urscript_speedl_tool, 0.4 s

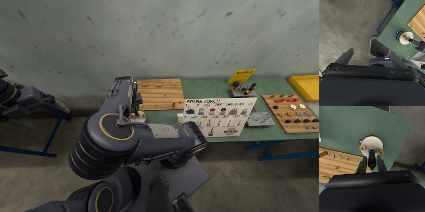R -148 568 316, 0 100 0, -93 0 -37, 28. L -408 355 165, 0 100 0, 85 0 52, 110. Base. Head -32 59. Camera 764, 0 86 52, 100 0 0

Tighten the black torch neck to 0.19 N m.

speedl(in_tool([0.000, -0.001, 0.003, 0.00, 0.01, -1.31]), a=5) # right
rq_move(189) # right
speedl(in_tool([0.000, 0.000, 0.000, 0.00, 0.00, 0.00]), a=5) # left
rq_move(0) # left
set_base([0.000, 0.000, 0.000])
set_head([0.00, 0.00])
